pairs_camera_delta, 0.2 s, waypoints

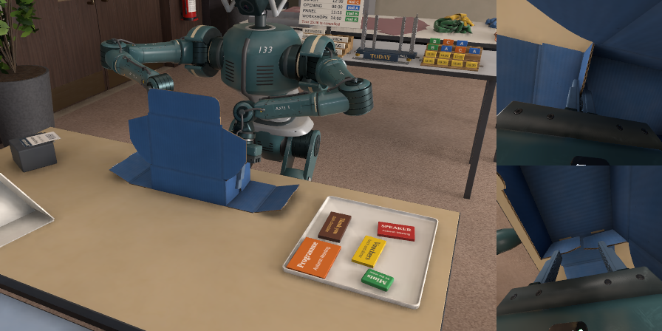R -250 -43 1480, 0 89 45, -42 41 -81, 70. L -34 53 1392, -14 97 18, -90 -20 39, 2. Base. Camera 709, -1 -89 -45

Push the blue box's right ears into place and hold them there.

R: position x=-1 y=+8 z=+1 rotation rx=+0.5 ry=+0.1 rz=-0.2 grip=-9 | L: position x=+0 y=+3 z=+4 rotation rx=+1.2 ry=+0.3 rz=+0.2 grip=-2 | base forward=+0 left=+0 turn_left=+0.0
